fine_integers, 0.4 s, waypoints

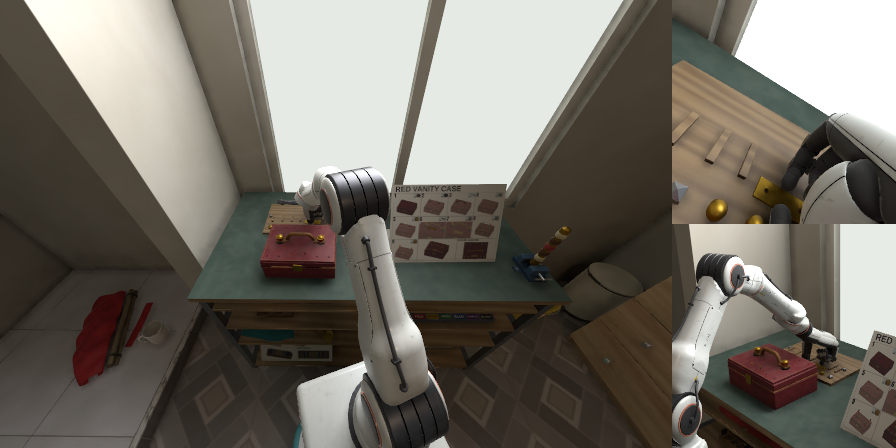R 792 1 9, 4 3 -100, 91 -41 3, 8, tips 25 45 154, 26 86 157, 9 62 94, -14 58 83, -30 58 76. Base. Camera 22 131 709, 70 -22 -68, -30 -95 0
79170,111,943,-26306,-17083,-847,780,2454,4520,15438,2561,8629,15651,930,6232,9379,-1361,5781,8346,-3031,5805,7562,0,0,0

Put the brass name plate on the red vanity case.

79183,177,1825,-26294,-17097,-818,0,2531,5404,15122,2706,7737,15226,930,6332,8979,-1427,6039,7918,-3021,5883,7350,-3,5,0
